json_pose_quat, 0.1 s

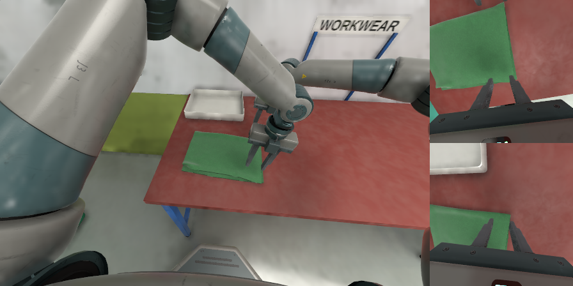R 641 -155 79, 0 12 -99, -15 -98 -12, 46. L 448 -119 80, 0 12 -99, -15 -98 -12, 46. Base. Head 5 47. Camera 135 5 520, 68 6 -73, 8 -100 0
{"right": {"position": [0.641, -0.155, 0.079], "rotation": [0.062, -0.995, 0.076, 0.004], "gripper": 0.046}, "left": {"position": [0.448, -0.119, 0.080], "rotation": [0.062, -0.995, 0.073, 0.002], "gripper": 0.046}, "base": [0.000, 0.000, 0.000], "head": [0.085, 0.819]}

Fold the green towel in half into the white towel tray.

{"right": {"position": [0.643, -0.153, 0.067], "rotation": [0.068, -0.997, 0.028, -0.001]}, "left": {"position": [0.446, -0.138, 0.068], "rotation": [0.068, -0.997, 0.027, 0.000]}}
